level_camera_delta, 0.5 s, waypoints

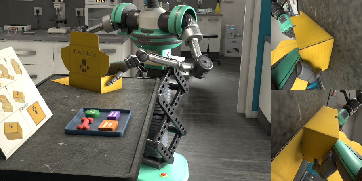R -300 439 2000, -52 44 -73, 81 -1 -59, 0, tips 17 36 107, 19 50 108, 6 45 63, -10 43 56, -22 42 51. L -134 442 1865, -49 53 -69, 76 -12 -63, 14, tips 16 -32 124, 21 -62 125, 4 -60 124, -12 -59 122, -28 -60 109. Base. Camera 484, 0 25 97, 100 -2 0

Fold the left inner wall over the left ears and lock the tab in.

R499504499500500500501t503521485i505483485m500500500r500500500l501499501 L504506494493500495499t500501500i500504498m500501500r500500500l500500500 B500500500
